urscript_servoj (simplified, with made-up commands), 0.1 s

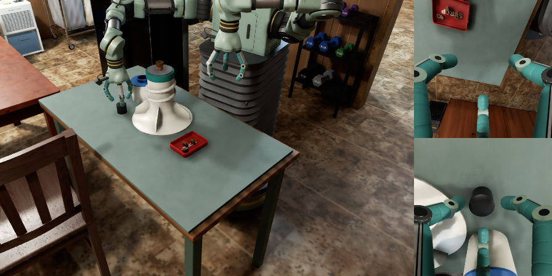R joints 96 43 -106 87 -113 93 -41, 550 -284 824, 0 0 -100, -57 -82 0, 57, tips 0 -36 146, 32 18 146, -31 19 147. L joints 128 33 -111 102 -91 103 -117, 459 158 1041, 0 0 -100, -84 -55 0, 80, tips 0 48 147, 42 -24 147, -42 -24 146. Torso joints 272. Base. Camera 1359 673 1550, -67 -43 -61, -56 83 3
right: servoj([1.6687, 0.7581, -1.8468, 1.5187, -1.9742, 1.6280, -0.7119])
right: rq_move(153)
right: set_thumb([0.000, -0.036, 0.146])
right: set_index([0.032, 0.018, 0.146])
right: set_middle([-0.031, 0.019, 0.147])
left: servoj([2.2374, 0.5742, -1.9446, 1.7855, -1.5931, 1.7911, -2.0400])
left: rq_move(112)
left: set_thumb([0.000, 0.048, 0.147])
left: set_index([0.042, -0.024, 0.147])
left: set_middle([-0.042, -0.024, 0.146])
set_torso([0.272])
set_base([0.000, 0.000, 0.0000])

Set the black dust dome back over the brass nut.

right: servoj([1.6592, 0.7543, -1.8486, 1.5172, -1.9817, 1.6185, -0.7037])
right: set_index([0.032, 0.017, 0.147])
left: servoj([2.2373, 0.5752, -1.9450, 1.7870, -1.5940, 1.7904, -2.0391])
left: rq_move(111)
left: set_middle([-0.042, -0.024, 0.147])
set_base([0.000, 0.000, -0.0002])
